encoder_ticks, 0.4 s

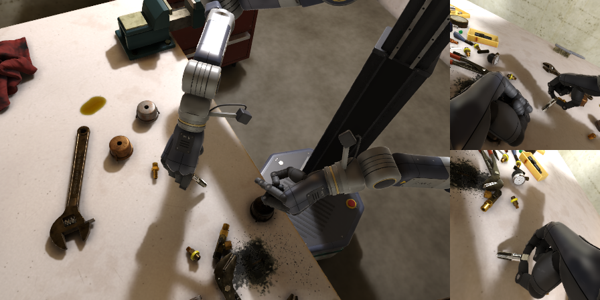R joints 74 58 -89 98 54 -58 8, 508 -292 45, 0 0 -100, 96 26 0, 1, tips 18 34 107, 19 56 109, 6 44 69, -10 41 61, -22 40 55. L joints 23 20 -68 100 18 -40 71, 453 -141 104, 0 -87 -50, -100 0 0, 0, tips 21 -44 80, 18 -48 125, 6 -44 75, -10 -40 66, -23 -39 59. Torso joints 655. Camera 796 -78 773, -47 -22 -86, -54 84 8
2894,2713,1036,3160,2662,1386,2135,1,18,34,107,19,56,109,6,44,69,-10,41,61,-22,40,55,2312,2270,1275,3190,2256,1588,2859,0,21,-44,80,18,-48,125,6,-44,75,-10,-40,66,-23,-39,59,655

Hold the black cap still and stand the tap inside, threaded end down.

2882,2754,1084,3190,2701,1333,2152,0,19,44,102,20,46,102,7,44,65,-10,42,58,-21,41,52,2312,2270,1275,3190,2256,1588,2859,0,21,-45,81,17,-48,124,6,-44,75,-10,-40,66,-22,-39,59,655
